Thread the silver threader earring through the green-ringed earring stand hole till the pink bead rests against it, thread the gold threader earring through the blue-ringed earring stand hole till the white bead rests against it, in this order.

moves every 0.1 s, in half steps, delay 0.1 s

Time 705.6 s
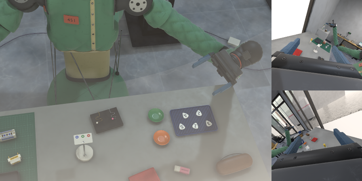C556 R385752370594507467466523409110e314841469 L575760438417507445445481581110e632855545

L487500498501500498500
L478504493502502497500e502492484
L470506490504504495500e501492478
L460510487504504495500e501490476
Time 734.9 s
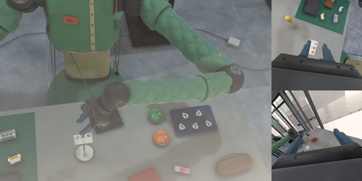C556 R384752370594507467466523409110e313841470 L470803411442579482471500596039e612794469

L560454520e531488533
L542470514
L521494508
L510494503
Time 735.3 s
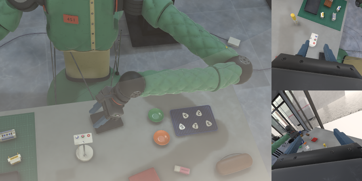C556 R384752370594507467466523409110e313841470 L481795415442580482471500596050e620789477

R500496503
hold
hold
hold
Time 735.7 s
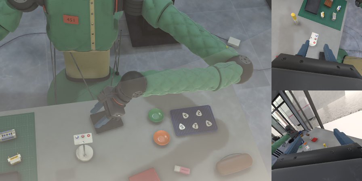C556 R384752370594507467467523409110e313841470 L482795415442580483471500596050e621789478

R503496502
L502498501
hold
hold
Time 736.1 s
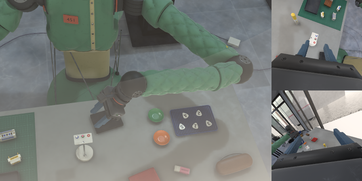C556 R384752370594507467466523409110e313841470 L482795415442580483471500596050e621789478

hold
hold
hold
hold
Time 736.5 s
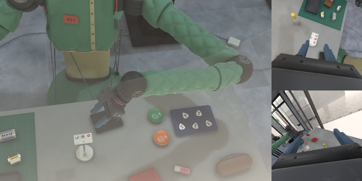C556 R384752370594507467466523409110e313841470 L482795414442580483471500596050e621789478

done
